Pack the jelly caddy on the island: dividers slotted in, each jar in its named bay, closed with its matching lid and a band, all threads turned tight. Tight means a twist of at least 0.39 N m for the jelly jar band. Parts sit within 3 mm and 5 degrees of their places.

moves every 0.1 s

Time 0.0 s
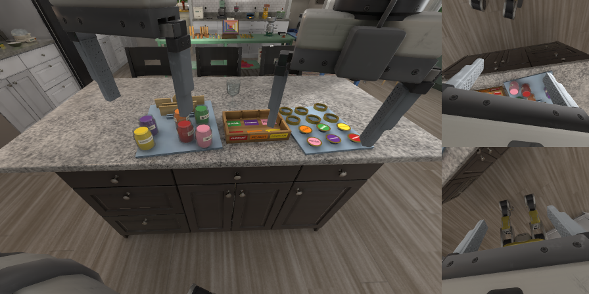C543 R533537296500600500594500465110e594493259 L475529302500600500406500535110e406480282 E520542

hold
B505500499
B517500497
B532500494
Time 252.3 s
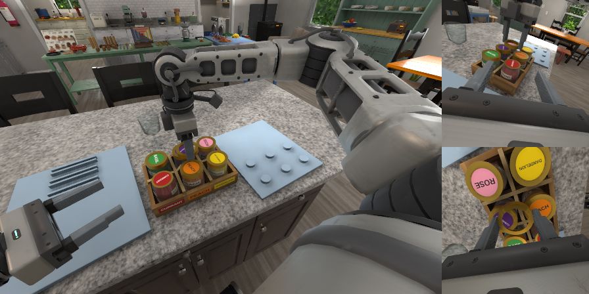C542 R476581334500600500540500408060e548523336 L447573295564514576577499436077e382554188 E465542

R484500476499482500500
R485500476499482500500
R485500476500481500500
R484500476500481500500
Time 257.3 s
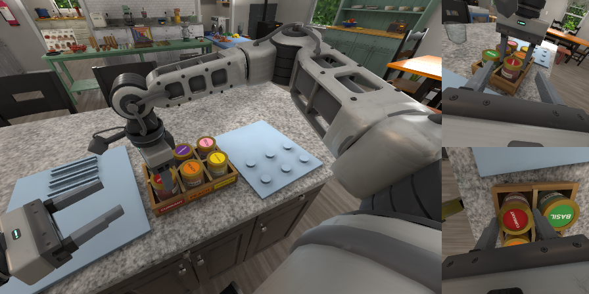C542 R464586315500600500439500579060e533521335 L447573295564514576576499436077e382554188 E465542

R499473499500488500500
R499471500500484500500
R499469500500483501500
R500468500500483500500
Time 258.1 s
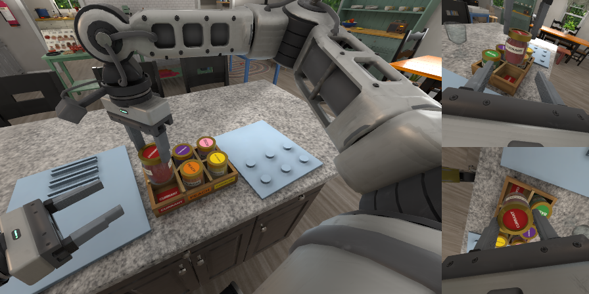C542 R464564315500600500410500544060e533513333 L447573295564514576577499436077e382554188 E465542

R500496500500482500500
R500499500500469500500
R500499500500458500500
R500499500500451500500e500504501
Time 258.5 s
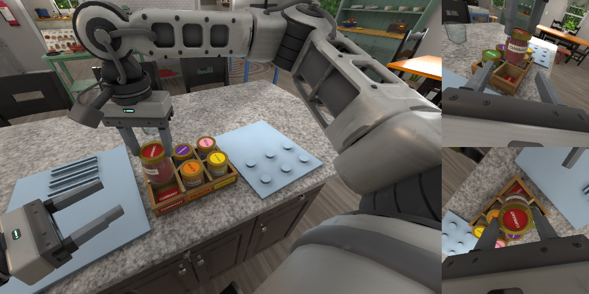C542 R464564315500600500400500495060e533514333 L447573295564514576576499436077e382554188 E465542

R500499500500449500500
R500499499500448500500
R500499499500448500500
R500499500500448500500
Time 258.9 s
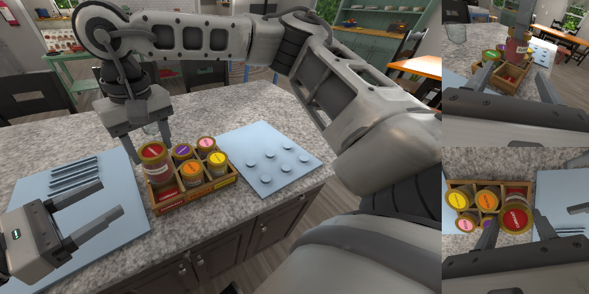C542 R464564315500600500426500433060e533517334 L447573295564514576576499436077e382554188 E465542

R500499500500448500500
R500499500499447500500e501503501
R500499500500447500500 L501500500500500501497
R500499500500448501500 L504500504
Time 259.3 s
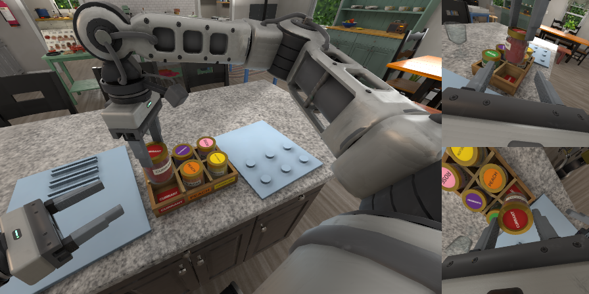C542 R463564315500600500505500400060e532519334 L447573295564514576577500436074e382554189 E465542

R500499499500448500500 L508500510
R500499500500448500500 L514500518
R500498500500448500500 L520500524
R501499500500448500500 L524500527
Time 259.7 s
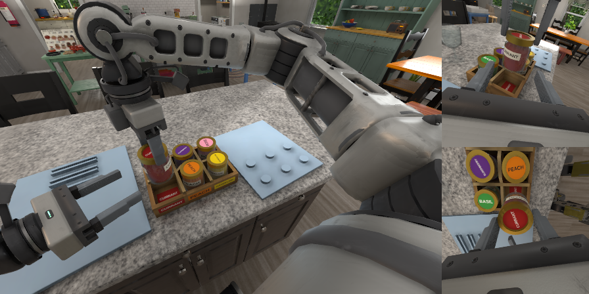C542 R464564315500600500573500432060e532522335 L454573304564514576576500435074e381554199 E465542

R500499500500448500500 L524500529
R500499500500449500500 L524500528
R500499500500452500500e500501500 L522500526
R500499499500463500500 L517500520
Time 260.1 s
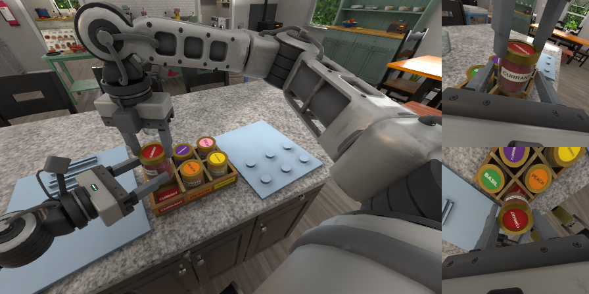C542 R464564315500600500600500498060e532524335 L464573315564514576576500435074e383552217 E465542

R500498499500476500500 L511499513
R500498500500488500500 L505500506
hold
hold
hold
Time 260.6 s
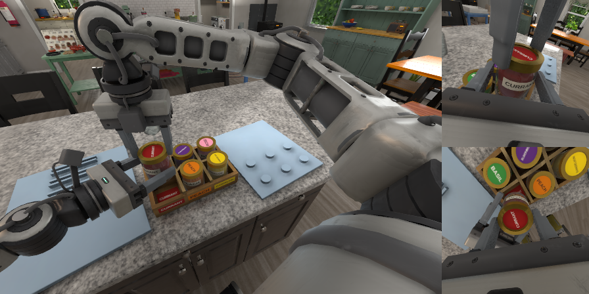C542 R464564315500600500599500514060e532524335 L466573318564515576576500436074e385551223 E465542

L500499499501500500480
hold
L500500500
hold
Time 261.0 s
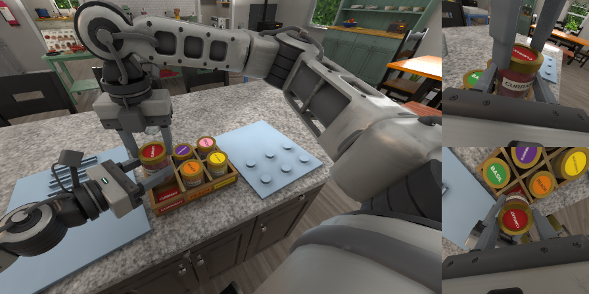C542 R464564315500600500599500513060e532524335 L466573318564514576577501436060e385552222 E465542

R500499499500504500500
R500499499500511500500
R500499499500523500500
R500499500500537500500
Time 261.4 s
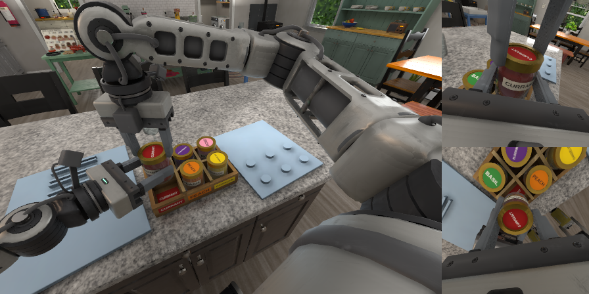C542 R464564315500600500599500488060e532523335 L466573318564514576576500435060e385552222 E465542

R500499500500547500500
R500499500500551500500
R500499500500552500500
R500499500500553500500e501492499
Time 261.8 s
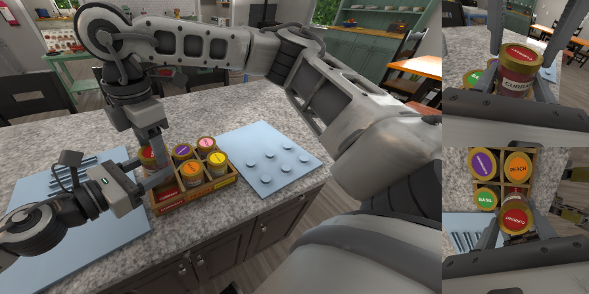C542 R464564315500600500571500430060e532522335 L466573318564514576576500435060e385552222 E465542

R500499500500553500500
R500499499500553500500
R500499500500553500500
R499499500500552500500
